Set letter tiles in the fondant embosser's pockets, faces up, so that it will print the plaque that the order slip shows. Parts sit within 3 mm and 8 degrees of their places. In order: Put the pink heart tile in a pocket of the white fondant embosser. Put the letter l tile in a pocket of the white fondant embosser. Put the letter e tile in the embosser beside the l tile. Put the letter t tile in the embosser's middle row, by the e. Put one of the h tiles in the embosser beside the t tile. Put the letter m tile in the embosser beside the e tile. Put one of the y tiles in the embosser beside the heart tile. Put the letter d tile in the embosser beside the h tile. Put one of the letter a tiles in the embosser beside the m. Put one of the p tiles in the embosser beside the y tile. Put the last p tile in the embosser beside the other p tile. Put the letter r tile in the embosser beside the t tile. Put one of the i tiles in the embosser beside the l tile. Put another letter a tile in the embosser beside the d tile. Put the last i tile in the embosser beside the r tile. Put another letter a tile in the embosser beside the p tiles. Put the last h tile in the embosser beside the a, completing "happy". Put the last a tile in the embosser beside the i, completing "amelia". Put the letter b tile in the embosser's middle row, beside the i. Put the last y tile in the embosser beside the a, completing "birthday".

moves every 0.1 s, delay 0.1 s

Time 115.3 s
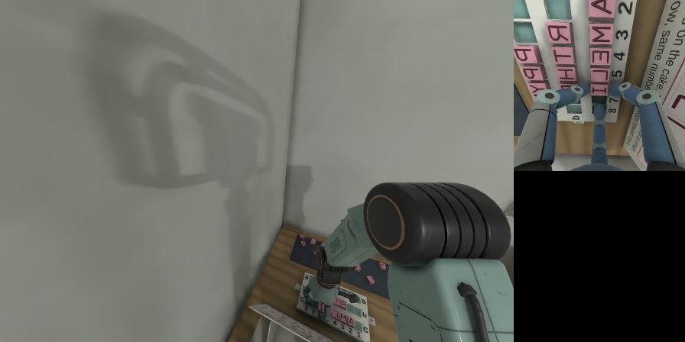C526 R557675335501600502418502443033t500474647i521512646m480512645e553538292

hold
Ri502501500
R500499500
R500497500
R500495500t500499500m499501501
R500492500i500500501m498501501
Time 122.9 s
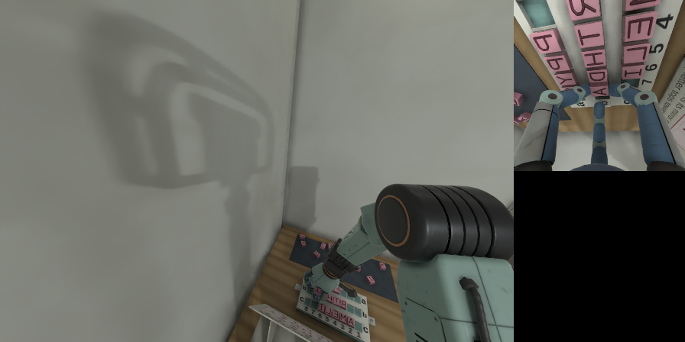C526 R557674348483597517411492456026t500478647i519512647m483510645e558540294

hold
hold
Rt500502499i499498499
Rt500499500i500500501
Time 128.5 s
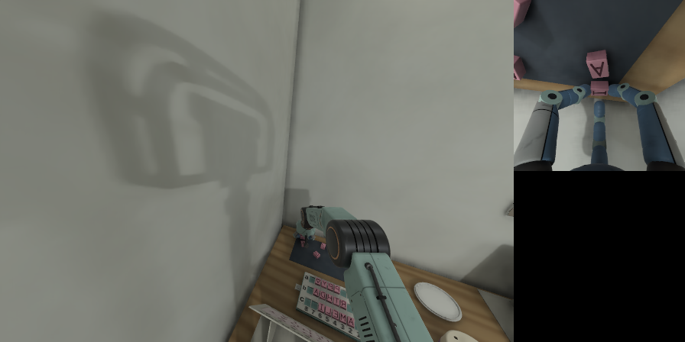C526 R564677420508590544423478559025t500478646i519512647m485509645e554577318

R500495500t500502499i498497499m499500500
R500491500
R500486500t500502499i499498499m499500500
R501482498500501500500i498497499m500500501
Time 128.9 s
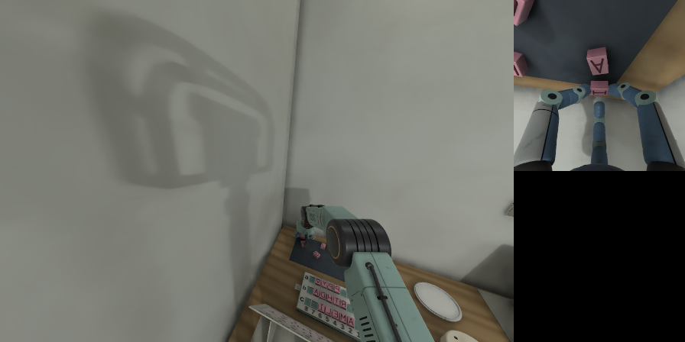C526 R564675420508590544423478559026t500478647i519512647m484509645e554576317

R502481493499504500500t500503499i497497499m501500500
R504483484499510500500
R507488473500517500500
R511493461500525500500
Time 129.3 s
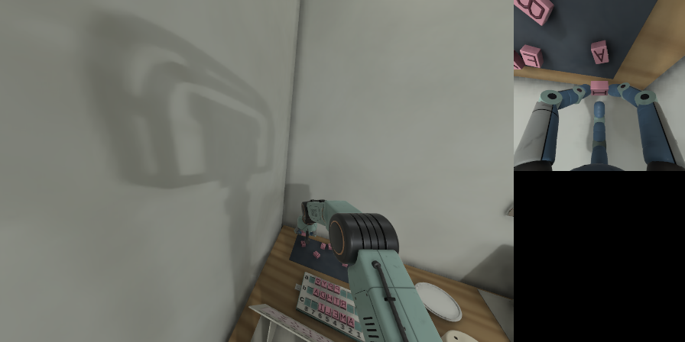C526 R565667416511590542427478565026t500478646i519512647m485509646e554569314

R514498451500532500500
R515500445499535500500t500502499
R516500442499537500500
R517500439499539499500
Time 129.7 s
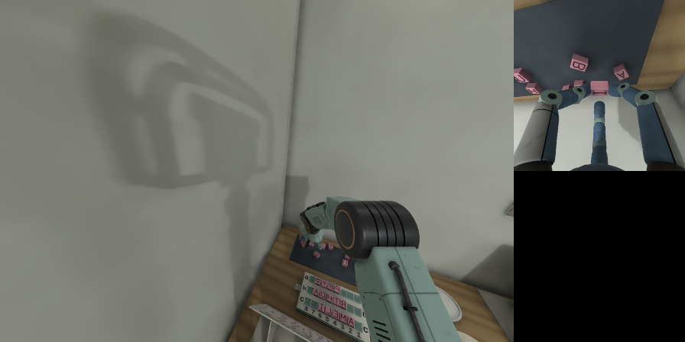C526 R571666396527590535461477589025t500478646i519512647m485509645e552555307

R517500438499540499500
R517500440499539500500t500503499i498496498
R517500439499539500500
R517501438498539500500
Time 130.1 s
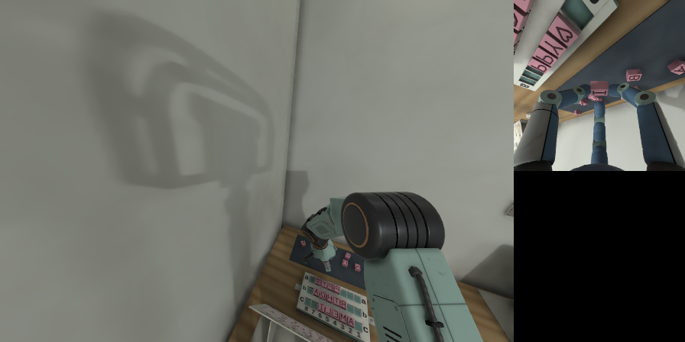C526 R578665370541590515516477596025t500478646i519511647m485509645e551547301

R516502441498537500500
R514505446499534500500
R511508456499529500500
R508509467499522500500
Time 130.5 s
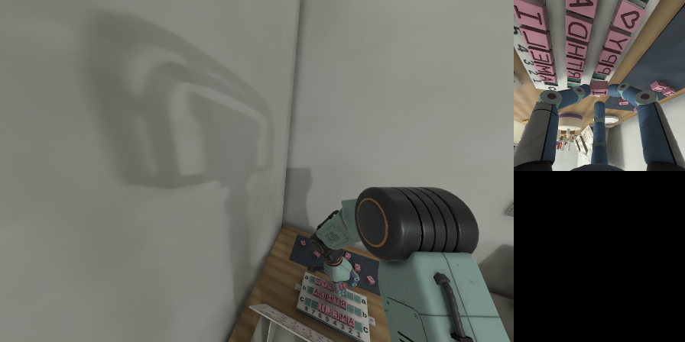C526 R584666344543590491563477574025t500478646i519511646m485509645e553542296

R506508479499514500500
R503505489499507500500
R501503495
hold
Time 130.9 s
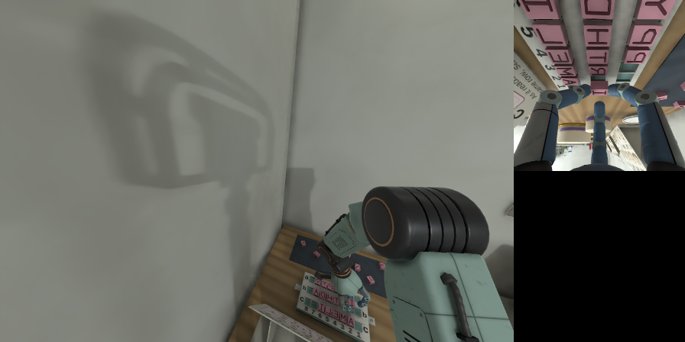C526 R587670333540590481578478558025t500478646i519511646m485509645e556542296

hold
hold
R500503501499500499500
R500505501498500498500
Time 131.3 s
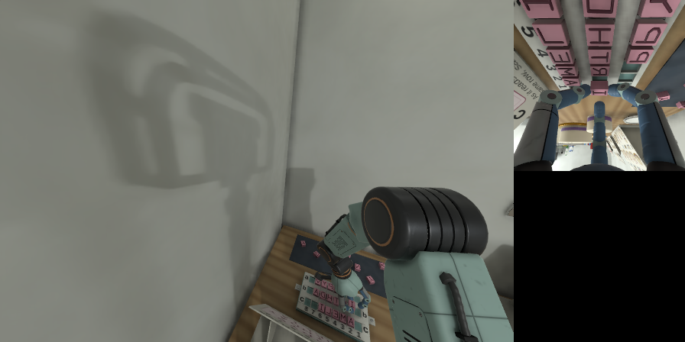C526 R587670333540590481578478558025t500478646i519511646m485509645e556542296

R499506501
R499506500
R500506500
R500505500
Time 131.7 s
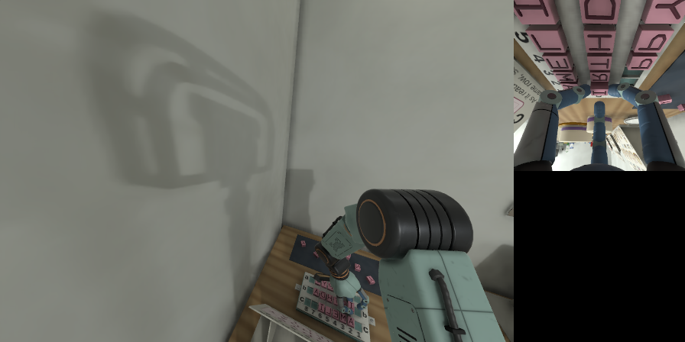C526 R587673333541589479578478558025t500478646i519511646m485509645e555545299

R500504500
R500503500
R500502500
hold
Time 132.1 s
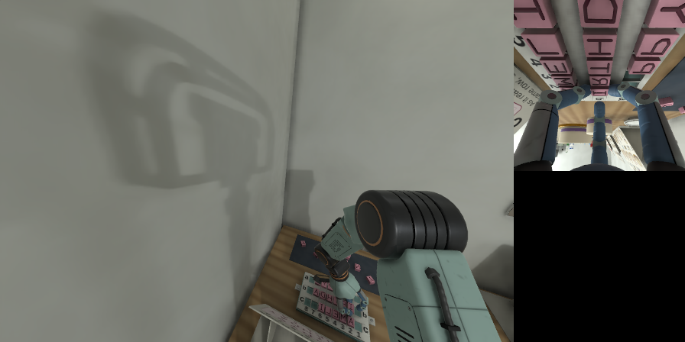C526 R587674333541589479578478558025t500478646i519511646m485509645e555546300

hold
Rt500501500i499498500
Rt500499500i500499500
Rt500498500i502501500m498501500
Rt500495500i504502500m496502500
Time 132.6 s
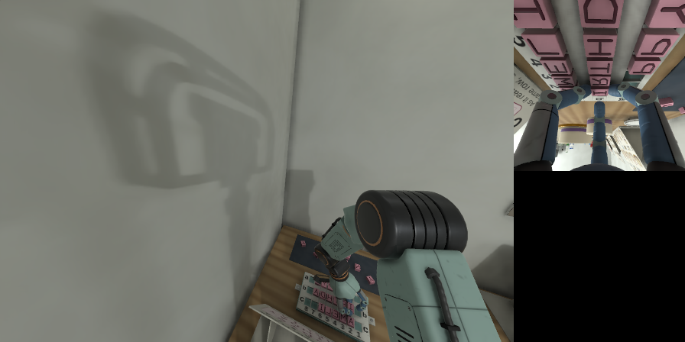C526 R587674333541589479578478558026t500478646i520512646m485509645e555546300

hold
hold
Ri503501500
Rt500496501
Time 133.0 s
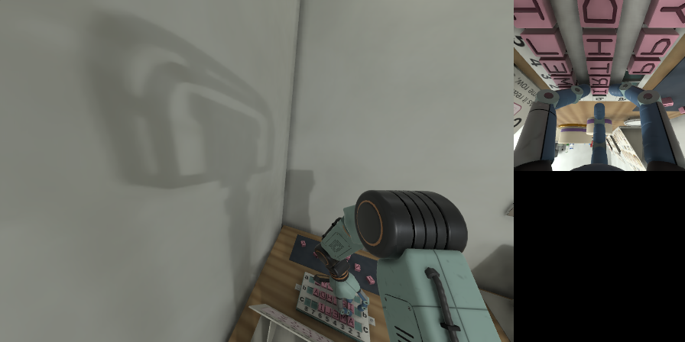C526 R587674333541589479578478558032t500476645i522513646m481511645e555546300

Ri503501500
R499500499t500496502i503501501
R499498499t500495502
R500496500i503500501
R500493500i499499500
R500488500i498499500
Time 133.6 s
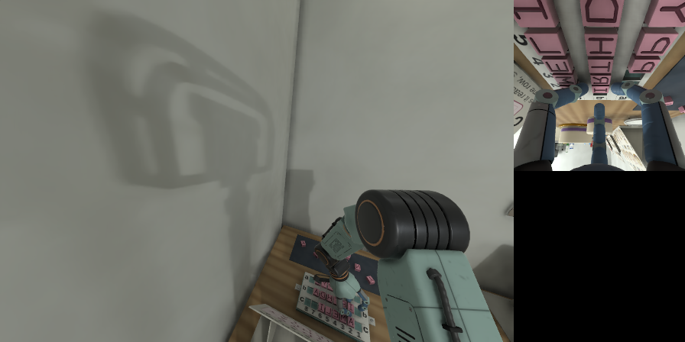C526 R587673333541589479578478558036t500472647i525514646m481511645e555545299

R499487503t500502500m497502501
R498489509500498501500t500502499m496502501
R495493519501496502500
R491496530501493503500
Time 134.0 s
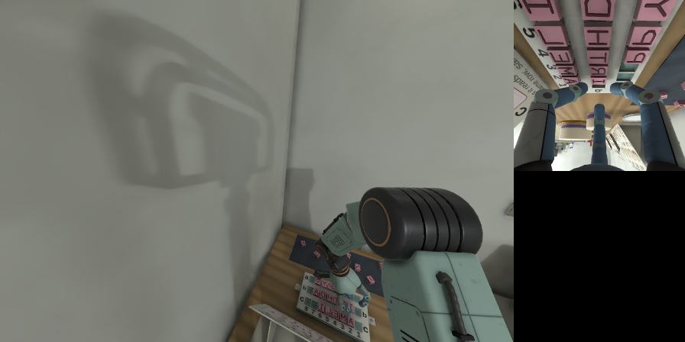C526 R586668335541589480578478559037t500472647i523513646m479512646e555543297

R487498541501490503500
R484499551502488504500m499501500
R483501556502486505500i501500500
R483501559502485506500
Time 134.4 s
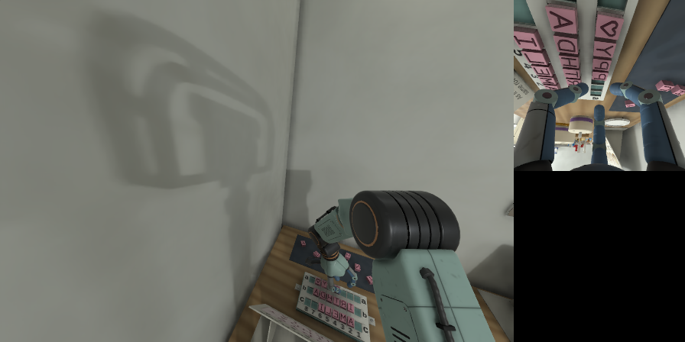C526 R581667352538591487570480569037t500473646i523513646m477513646e553547301

R483501559502486506500
R482501559502486506500
R482502558501485506500
R483502559501485506500
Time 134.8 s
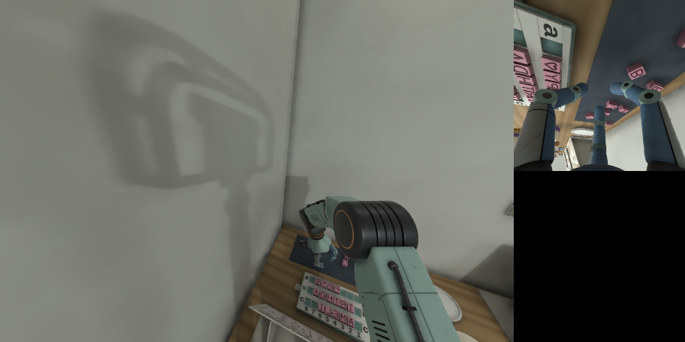C526 R573667378532595496556485582038t500473646i524513646m477514646e551559309

R484506555501486505500
R486511548501488505500
R489513536501491504500
R494511523501495502500
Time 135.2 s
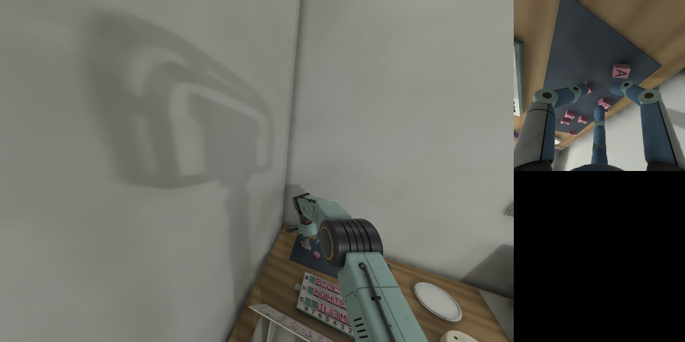C526 R566670401525597501539489591039t500473646i524513646m477514646e550580319

R497507512501497501500
R499503505
hold
hold
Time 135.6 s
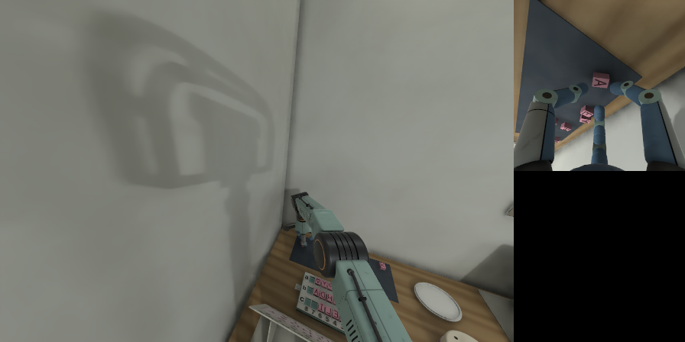C526 R564673408522597503534489593039t500473646i524513646m477514646e550591321

hold
R500505500
R500509500
R500511500
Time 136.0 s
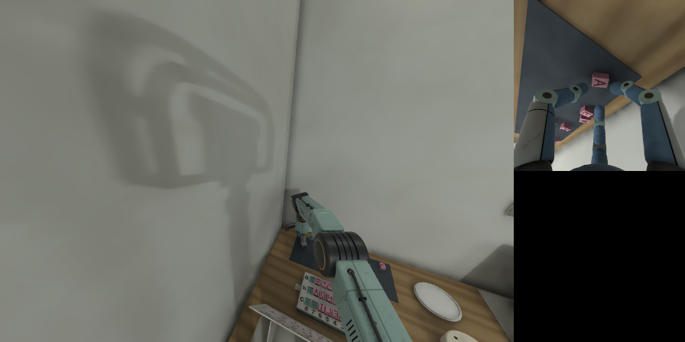C526 R565673408522597503534489593039t500473646i524513646m477514646e550591322

R500510500
R500506500
hold
R500500500
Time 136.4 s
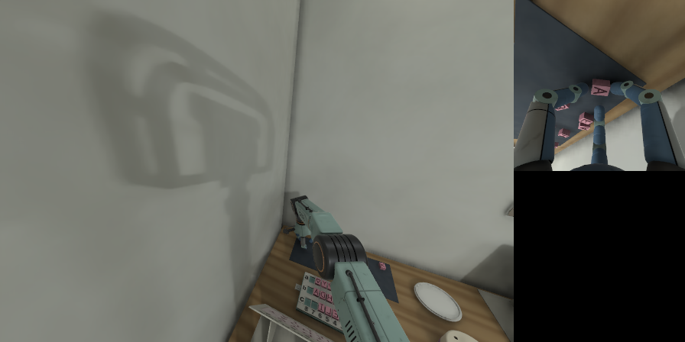C526 R565677408522597503534489593039t500473646i524513646m477514646e550593322

hold
Rt500504500i496498500m504498500
hold
Rt500504500i496498500m504498500
Rt500501500i498499499m502499499
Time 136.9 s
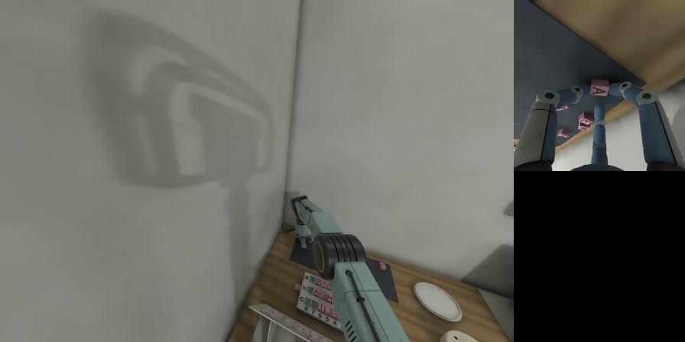C526 R565677408522597503534489593032t500476646i521512647m480512646e550593322

Rt500502500i497498499m503498499
Rt500502499i496498499
Ri497498499
Rt500503499
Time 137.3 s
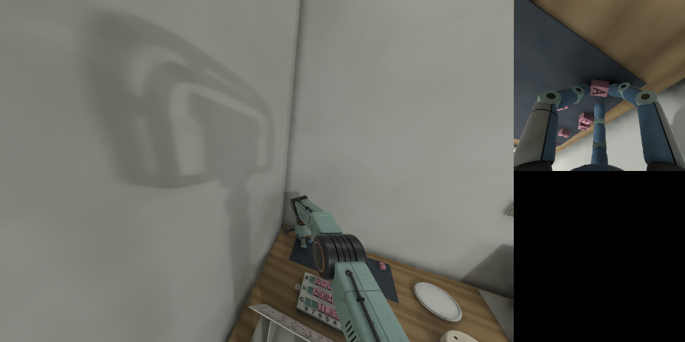C526 R565677408522597503534489593028t500477646i519512646m483510645e550593322

Rm501499500
R500497500i498497499
R500493500
R500488500
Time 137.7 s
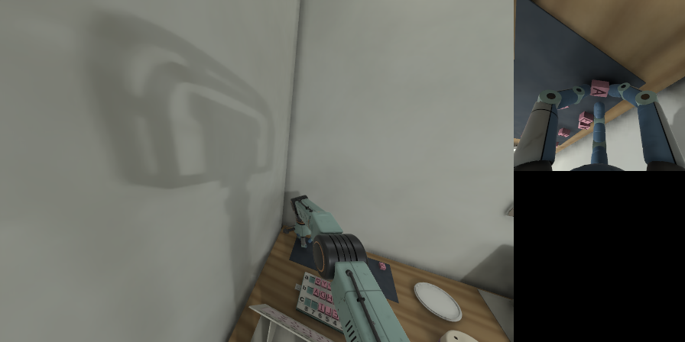C526 R565676408522597504534489593027t500477646i519512646m483510645e550593322

R501484499
R503482494500502500500
R505482487500503500500
R510485474500506500500
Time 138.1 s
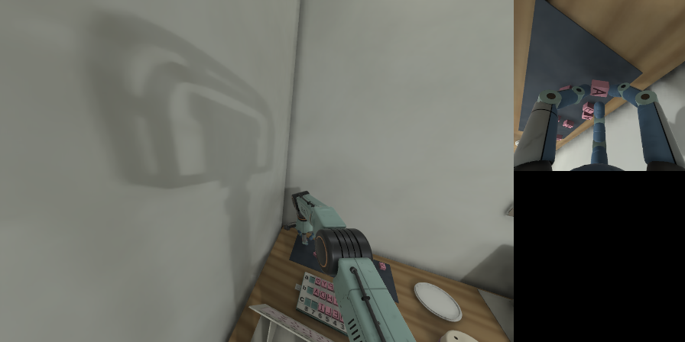C526 R565670406523597503536488593027t500477646i519512646m484509645e550587321

R515490462500508500500
R518495452500510500500
R520498446499512500500
R522500443499512501500
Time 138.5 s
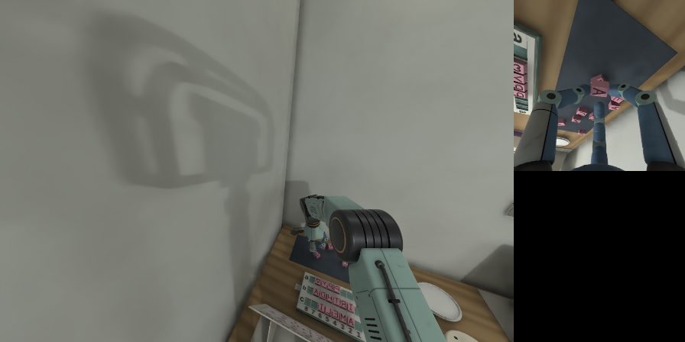C526 R572666388523597501547488587027t500477646i519512646m484509645e553566313

R522500443499512501500
R522501443499512500500
R521502445499512500500
R519506449499512500500
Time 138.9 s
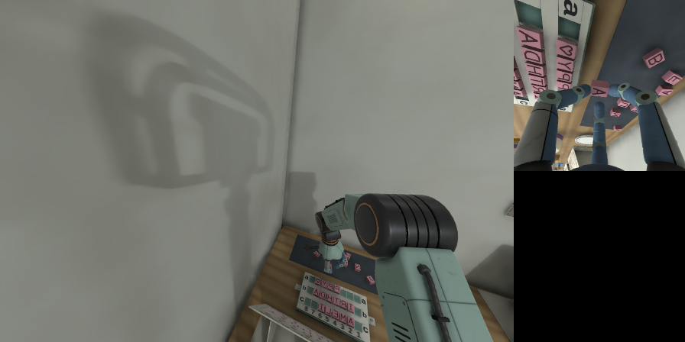C526 R581667364522597497562488577027t500477646i519512646m484509645e557549303

R517509456499510500500
R512509469499507500500
R507507481499504500500i499496499
R503504491
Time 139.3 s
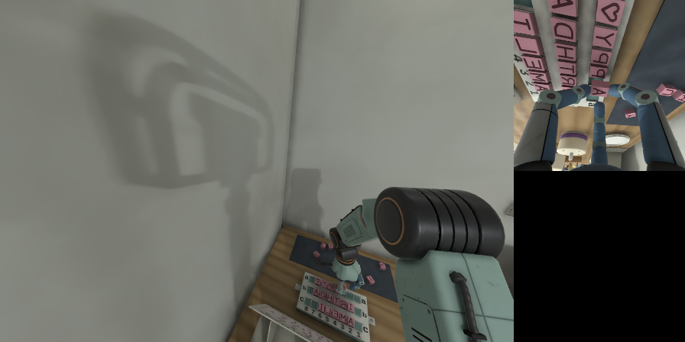C526 R587670347521598494572488569027t500477646i519512646m484509645e561543297

R501501497
hold
hold
R500503501500501499500
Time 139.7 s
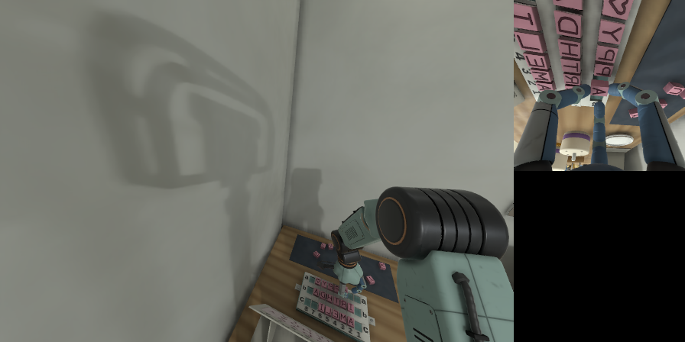C526 R587670345521597494572489568027t500477646i520511646m484509645e561542296

R500505501501501498500
R500506501502500498500
R500505500
R500505500
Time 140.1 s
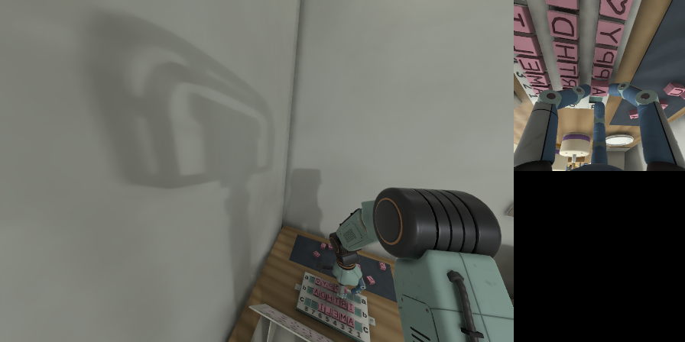C526 R588672346524597495572486568027t500477646i520511646m484509645e561543297

R500505500
R500504501
R500503501
R500502500i497498499
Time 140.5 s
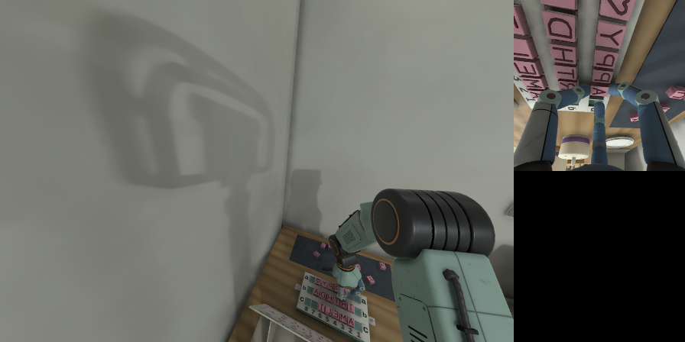C526 R588674346524597495572486568027t500477646i520511646m484509645e561544298

hold
hold
Rt500501500i498498500
Ri500499500
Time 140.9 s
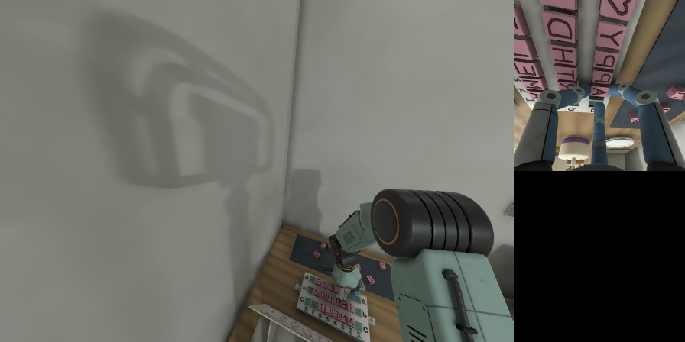C526 R588674346524597495572486568027t500478646i520512646m484509645e561545298

Rt500499500i501500500m499501500
Rt500496500i503501499m497502500
hold
Ri502501500
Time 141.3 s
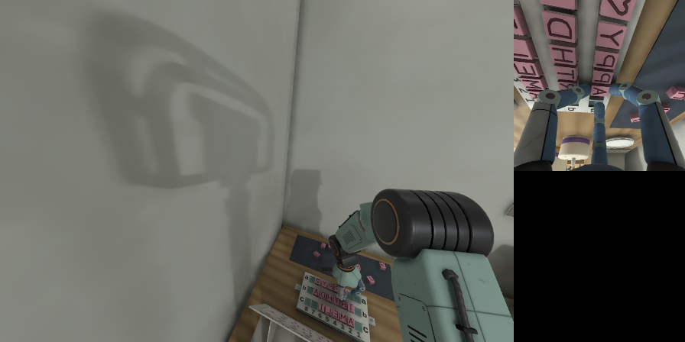C526 R588675346524597495572486568030t500477646i522513646m482511645e561545298

hold
R500500500t500497501
R500499499m499500500
R500496499t500497501
R500494500
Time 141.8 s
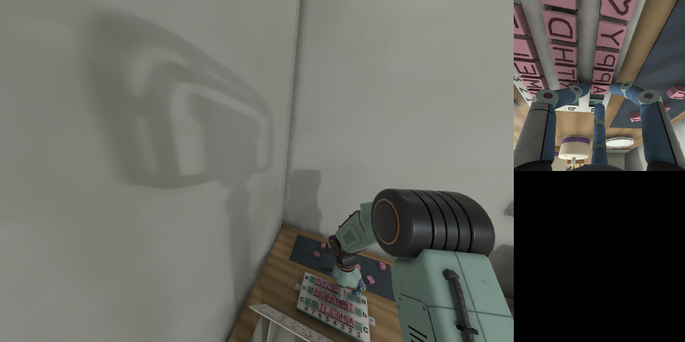C526 R588674345524597495572486568035t500474646i523513647m480511645e561545298

R500490500t500500501m498502501
R501487502500501500500t500501500m497502501
R505489508500502501500t500501500
R512492518500505503500t500500499
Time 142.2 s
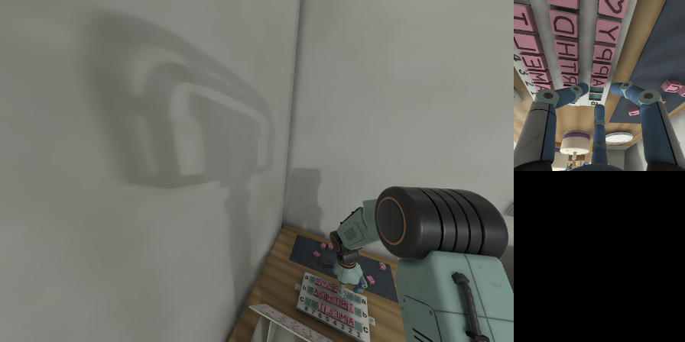C526 R588670346524597495573486567036t500473647i523513647m478513646e561542296

R521496532501509505500t500499500
R528498545502512507500
R533501551503513508500
R534503552504514509500m499500500
